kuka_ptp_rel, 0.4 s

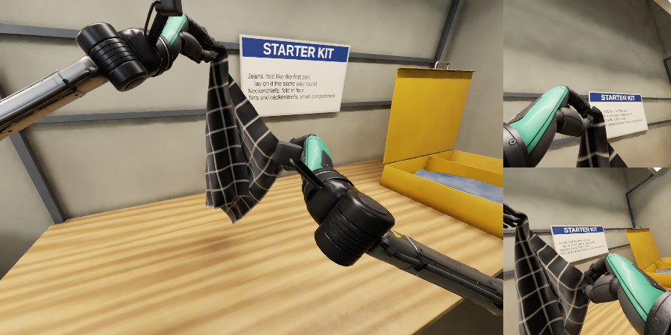R joints 71 38 -58 132 -7 -78 114, 541 -23 1183, 77 54 -33, 62 -52 58, 0, tips 14 44 122, 21 55 125, 4 53 124, -13 49 121, -27 51 109. L joints 110 52 -68 102 25 -39 94, 634 134 1393, 80 -52 -29, -48 -28 -83, 0, tips 15 -42 123, 21 -57 125, 4 -57 125, -13 -53 121, -28 -55 109. Torso joints 225. Base. Head 5 14. Camera 162 8 1313, 92 8 -38, 9 -100 -1

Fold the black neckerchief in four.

R: PTP_REL {A1 4.56, A2 0.56, A3 0.56, A4 2.83, A5 5.43, A6 -4.47, A7 -7.98}
L: PTP_REL {A1 0.31, A2 3.04, A3 -2.18, A4 0.14, A5 2.30, A6 3.81, A7 -4.81}
